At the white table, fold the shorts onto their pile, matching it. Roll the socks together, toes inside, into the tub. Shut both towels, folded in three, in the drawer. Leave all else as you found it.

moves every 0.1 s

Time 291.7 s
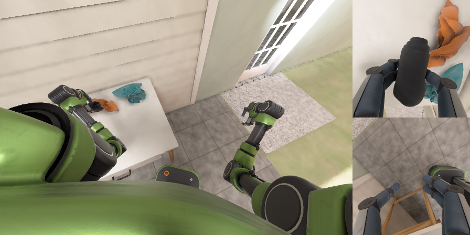C562 R614674337500600500492500400045t500468645i512531647m488531647e570651251 L359664353500600502471498596018t500518645i512482646m488482646e420646280

hold
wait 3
B500501500
B499503500
B498505500
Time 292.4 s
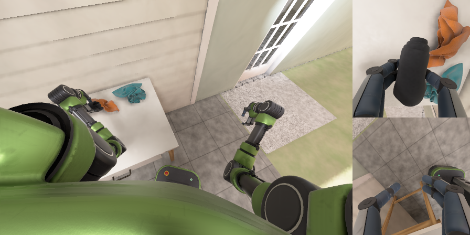C562 R613674337500600500492500400045t500468645i512531647m488531647e570651251 L359664353500600502471498596018t500518645i512482646m488482646e419646280

B497506501
B497507501
L500499498 B497508501
B497509501
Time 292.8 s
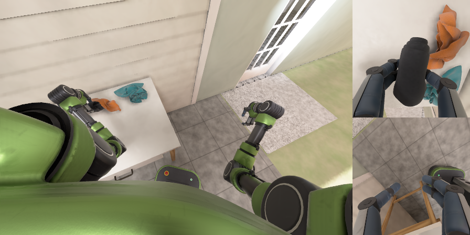C562 R614674337500600500492500400045t500468645i512531647m488531647e570651251 L359664353500600502471498596018t500518645i512482646m488482646e420646280

B496509501
B496510501
B496510501
B496510502
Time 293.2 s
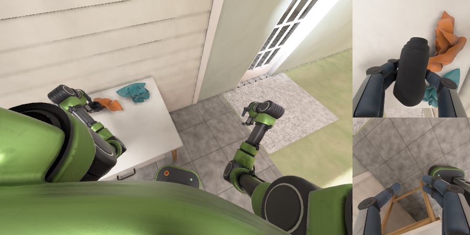C562 R614674337500600500492500400045t500468645i512531647m488531647e571651251 L359664353500600502471498596018t500518645i512482646m488482646e420646280

B496510502
B497509501
B497508500
B497507501
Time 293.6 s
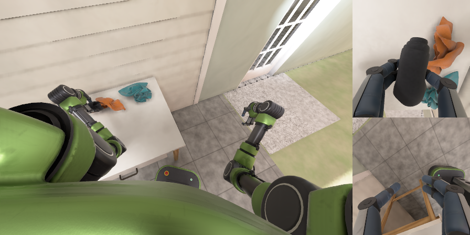C562 R614674337500600500492500400045t500468645i512531647m488531647e571651251 L359664353500600502471498596018t500518645i512482646m488482646e420646280

B497507501
B498505501
B499504500
hold
